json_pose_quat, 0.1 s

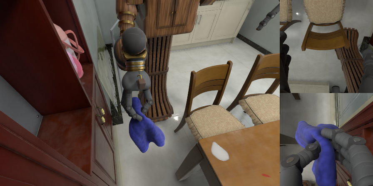R 670 -315 1140, 55 -9 -83, 4 -99 14, 6, tips 0 -12 145, 23 1 145, 0 11 148, -23 12 144. L 435 370 1269, 0 0 -100, 0 -100 0, 126, tips 0 76 145, 23 -74 147, 0 -74 147, -23 -74 147. Camera 924 -355 1524, -67 13 -74, 22 98 -3
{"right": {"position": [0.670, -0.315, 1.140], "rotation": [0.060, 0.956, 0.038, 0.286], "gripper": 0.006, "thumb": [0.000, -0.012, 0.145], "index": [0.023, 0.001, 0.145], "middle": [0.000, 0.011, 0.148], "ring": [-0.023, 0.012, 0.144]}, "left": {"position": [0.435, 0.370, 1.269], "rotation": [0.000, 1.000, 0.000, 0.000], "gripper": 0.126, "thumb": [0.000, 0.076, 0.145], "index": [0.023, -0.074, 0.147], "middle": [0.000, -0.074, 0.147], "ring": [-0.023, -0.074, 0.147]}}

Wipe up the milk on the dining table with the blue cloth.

{"right": {"position": [0.682, -0.290, 1.148], "rotation": [0.019, 0.951, 0.107, 0.290], "gripper": 0.000, "thumb": [0.000, 0.005, 0.136], "index": [0.023, -0.005, 0.142], "middle": [0.000, -0.004, 0.142]}}
